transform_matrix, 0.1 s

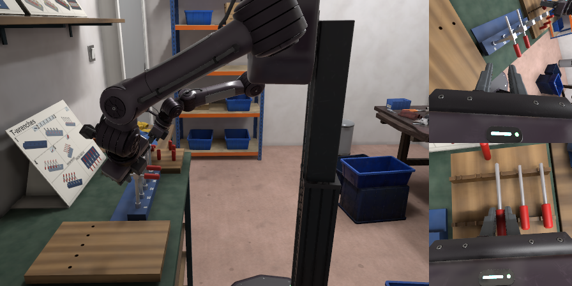R 569 -173 69, 56 10 -82, 17 -98 0, 14. L 397 366 217, 22 -69 -69, -40 -71 58, 27. Base. Camera 71 1086 568, 15 -93 -34, -99 -16 -1
right matrix: 0.807 0.174 0.565 0.569 0.142 -0.985 0.100 -0.173 0.573 -0.001 -0.819 0.069; gripper: 0.014
left matrix: 0.889 -0.404 0.216 0.397 -0.155 -0.710 -0.687 0.366 0.431 0.577 -0.694 0.217; gripper: 0.027
base: 0.000 0.000 0.000

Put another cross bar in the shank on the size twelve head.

right matrix: 0.810 0.174 0.561 0.538 0.132 -0.985 0.115 -0.158 0.572 -0.019 -0.820 0.098; gripper: 0.000
left matrix: 0.889 -0.404 0.217 0.396 -0.156 -0.710 -0.687 0.366 0.432 0.576 -0.694 0.217
